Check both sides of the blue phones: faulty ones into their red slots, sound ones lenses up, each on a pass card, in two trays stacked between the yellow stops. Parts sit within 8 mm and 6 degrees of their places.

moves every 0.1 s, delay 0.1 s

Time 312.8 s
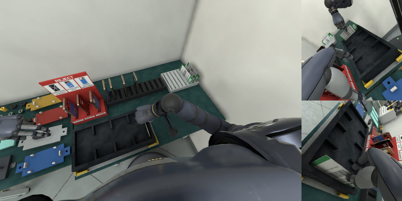C559 R491637302495596526403502474000t515542624i516554625m506545563r490543556l478542550e586620279 L381616277517598506403517482090t515506624i524400625m506401625r490460566l478461560e364552200

R494504498t500498500i500502500
R489508496t501497500i500503500
R486509495t501496500i500504500
R484507494t500491500i499508500m500499505r500498504l500499504
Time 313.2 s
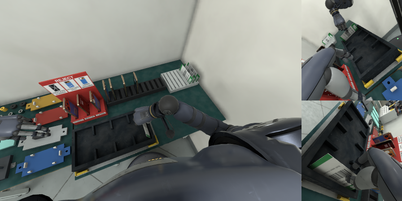C559 R487640300495596526403502474000t516539624i516557625m506545563r490543556l478542550e582622279 L381616277516598506403517482090t515506624i524400625m506401625r490460566l478461560e364552200

R482503493i499506500m500499504r500499504l500499503e480509496
R482500493m500499508r500498507l501498506
R488499495m500500504l500499502
Rt500499500m500501504r500500504l500500502
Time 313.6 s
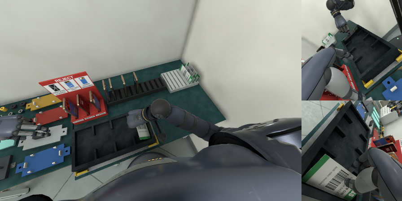C559 R480641298495596526403502474007t515532624i516563625m507544570r490541562l478540556e575625278 L381616277517598506403517482090t515506624i524400625m506401625r490460566l478461560e364552200

R500499500m500500502r500500502l500500502
Rm500500502r500500502
Rm500500502
Rm500500502r500500502l500500502
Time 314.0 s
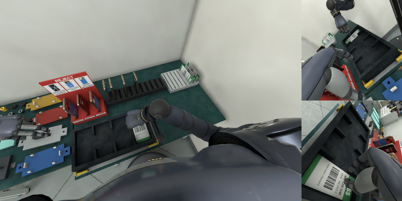C559 R480641298495596526403502474007t515531624i516563625m507544572r490541565l478540558e575625278 L381616277516598506403517482090t515506624i524400625m506401625r490460566l478461560e364552200

R500499501
R502496502
R507494507500500499500t500502500i500497500l501499501
R514492514500499498500t501506498i501493498m500500499r500500498l501500499
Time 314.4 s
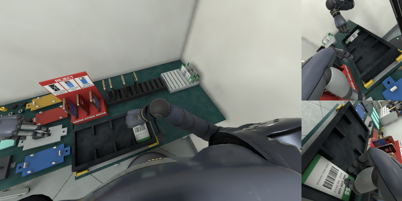C559 R481639299495596526403502474007t515531624i516562626m507544574r490541566l478539559e576625279 L381616277517598506403517482090t515506624i524400625m506401625r490460566l478461560e364552200

R523492525501499497500t500502500i500498500m500500501r500499500l501500500
R533494536502499495500i500501500
R539497543502498494500t499498501
R540499544501498495500e527479514
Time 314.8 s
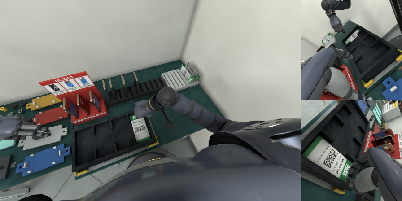C559 R494637313501596528404509472004t515533624i516560625m507544574r490540566l479539559e585618287 L381616277517598506403517482090t515506624i524400625m506401625r490460566l478461560e364552200

R540499544501498495500e525480511
R542499545502498494500
R543499546502498494500
R543500547502499494500
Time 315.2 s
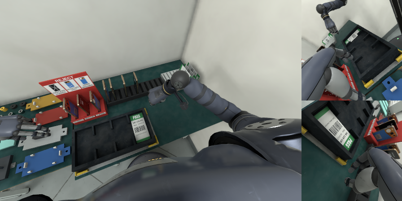C559 R512636333507595530406517469004t515533624i516561625m507544575r490540566l479539559e596608292 L381616277517598506403517482090t515506624i524400625m506401625r490460566l478461560e364552200

R542499546502499494500
R541499544502498494500
R540500544502498494500
R541500546502498494500e503488511
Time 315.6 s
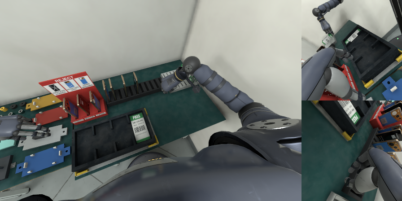C559 R530636353515593533409526468004t515533624i516561625m507544575r490540566l479539559e601600297 L381616277516598506403517482090t515506624i524400625m506401625r490460566l478461560e364552200

R541500547502498495500
R539502548501499496500
R536504547
R532506546
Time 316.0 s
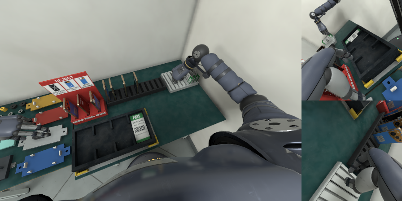C559 R547637373519592535411531467004t515533624i516561625m507544575r490540566l479539559e599596303 L381616277516598506403517482090t515506624i524400625m506401625r490460566l478461560e364552200

R530507546
R530507548501500499500
R528507545
R525506539
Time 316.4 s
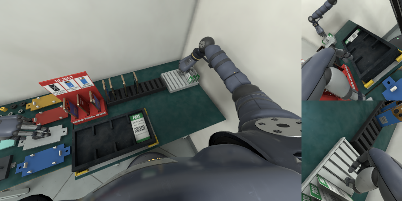C559 R560640393519592535411531467004t515533624i516561625m507544575r490540566l479539559e591591313 L381616277516598506403517482090t515506624i524400625m506401625r490460566l478461560e364552200

R519504529
R511502519
R505501510
R502501503
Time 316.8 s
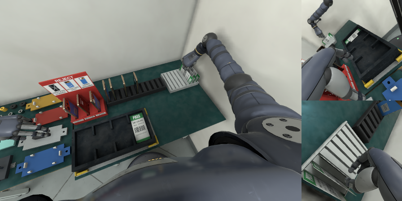C559 R566641402520592535411532467004t515533624i516561625m507544575r490540566l479539559e584586320 L381616277516598506403517482090t515506624i524400625m506401625r490460566l478461560e364552200

hold
hold
hold
R500503501
R499508502500499499500
